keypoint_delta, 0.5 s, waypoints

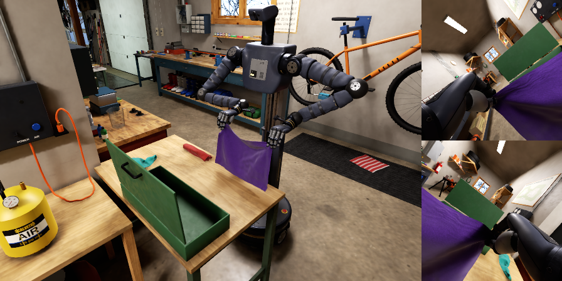R 56 634 1369, -45 78 -44, -55 -63 -55, 0, tips 18 40 124, 21 51 126, 7 46 125, -12 47 122, -28 49 109. L 285 621 1121, -43 77 -46, 59 63 51, 0, tips 15 -43 124, 23 -53 126, 3 -48 124, -13 -47 122, -28 -49 110. Base. Camera 926, -1 46 89, 100 2 0

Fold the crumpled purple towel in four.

R536532533491490491492488493t502532484i498480491m498492495r500500500l500501500 L537530534489489491491487492t504471484i496522490m501506497r500500500l500500500 B500500500
